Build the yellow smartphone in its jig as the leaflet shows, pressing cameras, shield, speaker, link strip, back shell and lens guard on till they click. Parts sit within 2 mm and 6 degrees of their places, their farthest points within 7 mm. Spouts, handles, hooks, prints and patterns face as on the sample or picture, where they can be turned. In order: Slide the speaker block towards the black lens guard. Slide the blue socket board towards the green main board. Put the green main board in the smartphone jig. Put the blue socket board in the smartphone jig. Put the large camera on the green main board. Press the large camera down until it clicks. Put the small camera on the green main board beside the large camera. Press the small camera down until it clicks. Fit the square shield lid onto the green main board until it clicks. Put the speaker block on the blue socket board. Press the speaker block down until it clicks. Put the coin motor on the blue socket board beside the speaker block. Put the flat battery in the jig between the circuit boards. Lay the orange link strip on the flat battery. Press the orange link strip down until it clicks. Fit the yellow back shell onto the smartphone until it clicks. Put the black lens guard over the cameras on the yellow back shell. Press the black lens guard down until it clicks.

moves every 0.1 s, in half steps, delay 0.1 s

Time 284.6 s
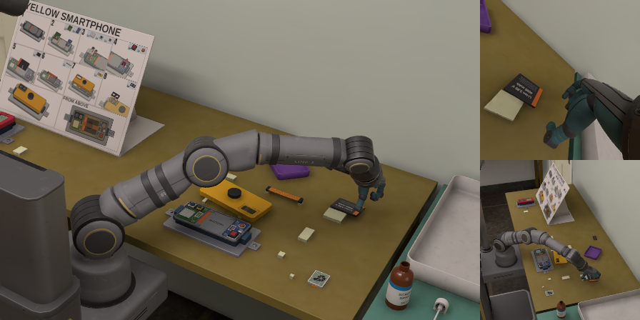C532 R586735579500600500569500573035t512507593i513572594m505537562e493693552

hold
hold
hold
R492506515496494503500t500499501i500501501
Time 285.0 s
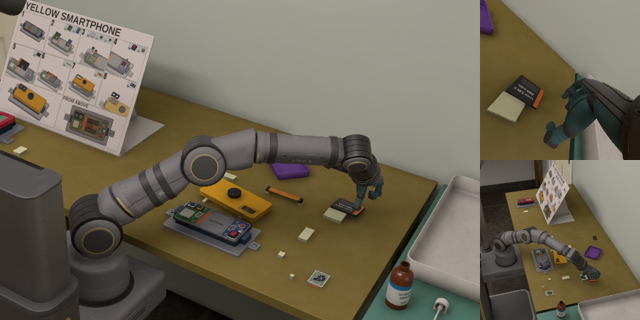C532 R586735580500600500569500573035t512507593i513572594m505537562e493693552

R484516530493488505500t500498502i500502502
R473526550489480508500i500501502
R466532561487476508500
R468530561487478508500
